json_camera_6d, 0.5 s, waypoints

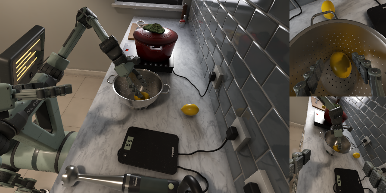R -239 -25 434, 50 -19 84, 86 8 -50, 116. L -15 -35 762, 53 71 47, -26 66 -70, 69. Camera 599, 3 -73 -69
{"right": {"position": [-0.239, -0.025, 0.434], "rotation": [-0.031, -0.978, -0.208, 0.863, 0.079, -0.499], "gripper": 0.116}, "left": {"position": [-0.015, -0.035, 0.762], "rotation": [0.810, -0.248, -0.531, -0.260, 0.660, -0.705], "gripper": 0.069}}

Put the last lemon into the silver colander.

{"right": {"position": [-0.239, -0.025, 0.434], "rotation": [-0.030, -0.978, -0.208, 0.863, 0.079, -0.499], "gripper": 0.116}, "left": {"position": [0.031, -0.073, 0.713], "rotation": [0.822, -0.233, -0.520, -0.260, 0.658, -0.706], "gripper": 0.073}}
